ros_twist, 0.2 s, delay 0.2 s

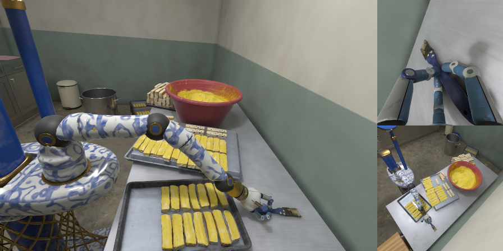R 860 -51 838, 82 -3 -57, -57 2 -82, 12, tips 0 -9 141, 16 3 145, -16 4 144. Base. Camera 467 -553 1489, 6 88 -47, 100 -3 7

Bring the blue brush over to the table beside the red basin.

twist: {linear: {x: -0.016, y: 0.031, z: 0.137}, angular: {x: 0.00, y: 0.00, z: 0.04}}
gripper: {position: 0.000}
thumb: {thumb_x: 0.000, thumb_y: 0.000, thumb_z: 0.000}
index: {index_x: 0.000, index_y: 0.000, index_z: 0.000}
middle: {middle_x: 0.000, middle_y: 0.000, middle_z: 0.000}
cmd_vel: {linear: {x: 0.000, y: 0.000}, angular: {z: 0.00}}
